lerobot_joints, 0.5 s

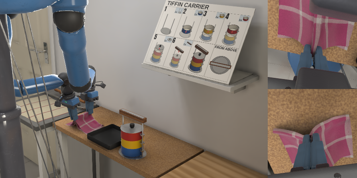R joints -43 25 62 0 -87 -138, 452 128 69, 0 1 -100, 0 -100 -1, 5. L joints -23 -19 113 -4 -83 24, 343 125 69, 20 0 -98, 2 -100 1, 9. Torso joints 772. Base. Camera -792 -1335 876, 69 64 -34, 68 -74 0
{"right_j1.pos": -42.6, "right_j2.pos": 25.2, "right_j3.pos": 62.2, "right_j4.pos": 0.3, "right_j5.pos": -86.8, "right_j6.pos": -137.6, "right_grip.pos": 5, "left_j1.pos": -22.5, "left_j2.pos": -19.1, "left_j3.pos": 113.4, "left_j4.pos": -4.3, "left_j5.pos": -83.5, "left_j6.pos": 23.7, "left_grip.pos": 9, "t1.pos": 772.2, "forward.pos": 0.0, "left.pos": 0.0, "turn_left.pos": 0.0}

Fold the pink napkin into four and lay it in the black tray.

{"right_j1.pos": -33.1, "right_j2.pos": 17.4, "right_j3.pos": 88.7, "right_j4.pos": 3.5, "right_j5.pos": -106.2, "right_j6.pos": -143.2, "right_grip.pos": 4, "left_j1.pos": -33.0, "left_j2.pos": -10.3, "left_j3.pos": 121.1, "left_j4.pos": -1.7, "left_j5.pos": -102.5, "left_j6.pos": 30.2, "left_grip.pos": 5, "t1.pos": 772.3, "forward.pos": -0.2, "left.pos": -0.1, "turn_left.pos": 0.0}
